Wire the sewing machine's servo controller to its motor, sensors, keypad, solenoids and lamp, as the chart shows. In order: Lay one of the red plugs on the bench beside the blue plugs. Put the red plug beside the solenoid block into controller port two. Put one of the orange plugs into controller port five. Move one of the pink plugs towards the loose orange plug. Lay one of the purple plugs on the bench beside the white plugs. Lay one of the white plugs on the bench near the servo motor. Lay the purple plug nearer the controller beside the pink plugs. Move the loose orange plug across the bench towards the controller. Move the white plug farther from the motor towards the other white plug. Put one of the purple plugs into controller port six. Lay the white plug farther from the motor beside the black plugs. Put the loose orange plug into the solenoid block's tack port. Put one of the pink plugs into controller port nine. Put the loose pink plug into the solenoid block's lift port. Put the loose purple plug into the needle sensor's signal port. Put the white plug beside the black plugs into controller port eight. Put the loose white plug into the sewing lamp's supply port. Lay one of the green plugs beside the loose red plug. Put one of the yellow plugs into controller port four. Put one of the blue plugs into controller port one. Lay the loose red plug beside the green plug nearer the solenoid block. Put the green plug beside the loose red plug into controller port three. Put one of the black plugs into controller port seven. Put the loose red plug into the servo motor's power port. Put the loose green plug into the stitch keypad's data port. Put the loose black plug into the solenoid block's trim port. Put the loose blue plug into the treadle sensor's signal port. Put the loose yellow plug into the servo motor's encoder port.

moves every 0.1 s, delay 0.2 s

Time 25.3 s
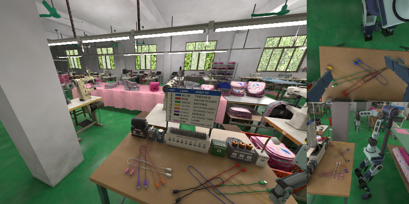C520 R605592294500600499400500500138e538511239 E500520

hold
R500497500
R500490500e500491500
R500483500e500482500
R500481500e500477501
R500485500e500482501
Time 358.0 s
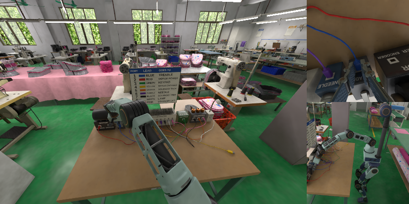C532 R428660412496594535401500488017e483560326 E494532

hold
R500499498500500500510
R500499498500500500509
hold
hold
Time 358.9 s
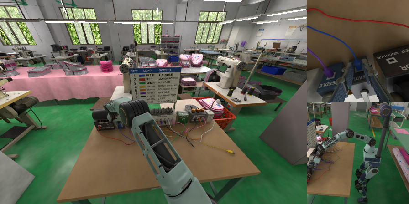C532 R428658411496594535401500488026e483558325 E494532

R534474480499508500500
R551488484499513500500
R562498488499517499500
R566500489499518499500
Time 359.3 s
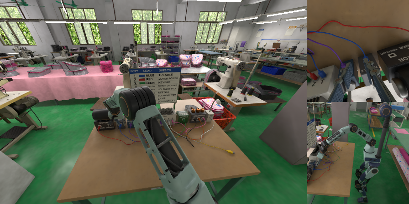C532 R439646403498593536400499497034e488543318 E494532

R565500489499517499500
R566501489499518499500
R565501489499518499500
R564500490499517500500
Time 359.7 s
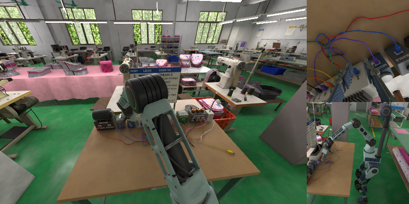C532 R467646398508594535403500522034e496531312 E494532

R565500490499517500500e520488494
R566500489500517499500e519490495
R564501489500517499500
R564500489499517499500
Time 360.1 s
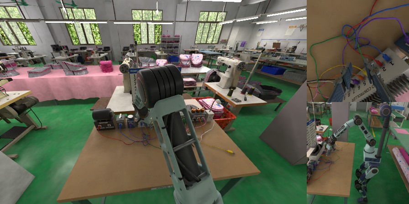C532 R499646393517594531413499550034e506523307 E494532

R564500489499517499500
R564500489499517499500
R564501489500517500500
R565500489500517500500
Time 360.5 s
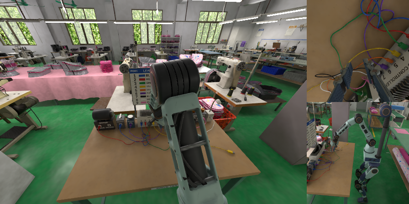C532 R523646388523594526426500568034e511521306 E494532

R564500489500517499500
R564500490499517499500
R565501489499517499500
R565500489500517500500
